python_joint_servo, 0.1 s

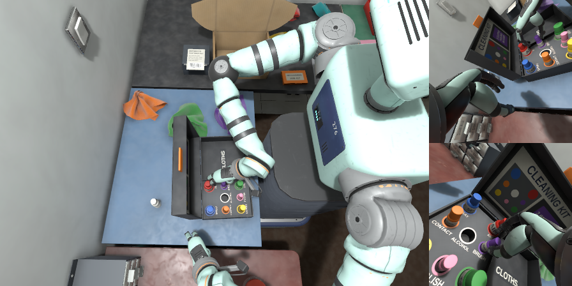R joints 83 11 -93 108 74 -116 158, 354 89 70, 2 3 -100, 100 0 2, 30, tips 12 17 105, 18 60 106, 4 60 105. L joints 16 59 -5 115 104 -87 1, 421 289 131, 1 0 -100, -57 82 -1, 40, tips 13 -13 105, 18 -66 106, 3 -66 105. Torso joints 266. Base. Camera 391 273 870, -2 -39 -92, -100 1 2
right.servo_j([1.443, 0.199, -1.615, 1.880, 1.292, -2.017, 2.753])
right.gripper.move(0.030)
right.move_thumb(0.012, 0.017, 0.105)
right.move_index(0.018, 0.060, 0.106)
right.move_middle(0.004, 0.060, 0.105)
left.servo_j([0.281, 1.021, -0.091, 2.014, 1.818, -1.521, 0.009])
left.gripper.move(0.040)
left.move_thumb(0.013, -0.013, 0.105)
left.move_index(0.018, -0.066, 0.106)
left.move_middle(0.003, -0.066, 0.105)
torso.move(0.266)
base.move(0.000, 0.000, 0.000)

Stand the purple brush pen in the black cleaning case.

right.servo_j([1.443, 0.200, -1.613, 1.874, 1.289, -2.013, 2.747])
right.gripper.move(0.015)
right.move_thumb(0.013, 0.027, 0.103)
right.move_index(0.018, 0.063, 0.106)
left.servo_j([0.280, 1.021, -0.091, 2.013, 1.819, -1.521, 0.008])
left.gripper.move(0.041)
left.move_index(0.018, -0.065, 0.106)
base.move(0.001, 0.000, 0.000)
